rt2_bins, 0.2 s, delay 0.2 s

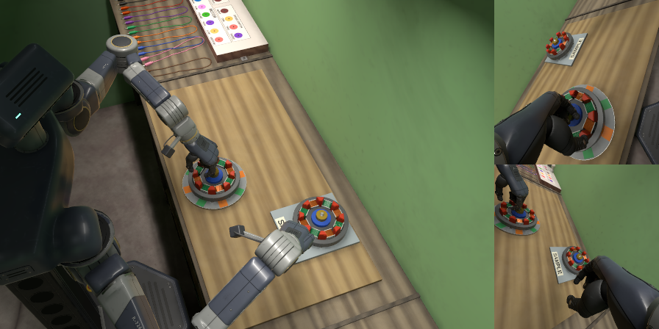R 498 -282 999, 0 0 -100, 71 70 0, 13, tips 15 28 124, 15 67 125, 6 44 74, -10 40 66, -21 39 60. L 392 103 885, -18 13 -98, -81 54 22, 21, tips 15 -20 125, 16 -67 124, 6 -44 74, -10 -40 66, -21 -39 60. Base. Camera 226 -745 2011, 22 58 -79, 94 -34 0

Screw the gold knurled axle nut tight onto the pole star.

0 128 128 128 128 128 128 221 128 128 128 128 128 128 128 128 128 128 128 128 128 128 128 133 135 128 128 128 136 192 128 128 128 128 126 128 128 128 128 128 128 128 128 128 128 128 128 128
